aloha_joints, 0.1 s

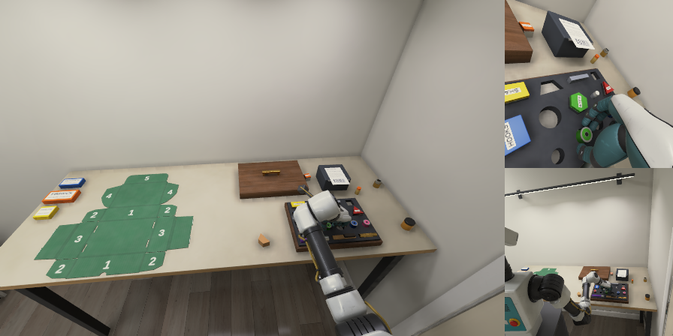R joints 12 14 91 -20 -88 66, 452 -414 51, 0 1 -100, 35 -94 -1, 28, tips 14 25 124, 24 68 125, 6 68 125, -10 39 65, -21 40 57. Torso joints 442. Base. Camera 75 -25 706, 75 -19 -63, -25 -97 0
[0.210, 0.246, 1.580, -0.351, -1.539, 1.155, 0.29, 0.014, 0.025, 0.124, 0.024, 0.068, 0.125, 0.006, 0.068, 0.125, -0.010, 0.039, 0.065, -0.021, 0.040, 0.057, 0.442, 0.000, 0.000, 0.000]

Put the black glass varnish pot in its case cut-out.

[0.215, 0.288, 1.634, -0.309, -1.580, 1.112, 0.34, 0.015, 0.020, 0.124, 0.024, 0.073, 0.125, 0.006, 0.073, 0.125, -0.010, 0.040, 0.066, -0.022, 0.040, 0.059, 0.442, 0.000, 0.000, 0.000]
